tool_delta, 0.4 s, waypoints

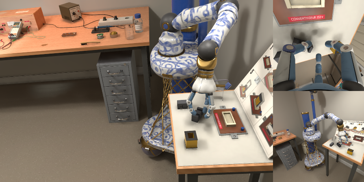R 196 676 802, -11 95 -29, -56 -30 -77, 43, tips 0 -30 146, 25 15 146, -25 15 146. Base. Camera 740, -6 56 83, 99 10 0

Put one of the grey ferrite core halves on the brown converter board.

R475468481500500499501t500500500i500500500m500500500 B500500500
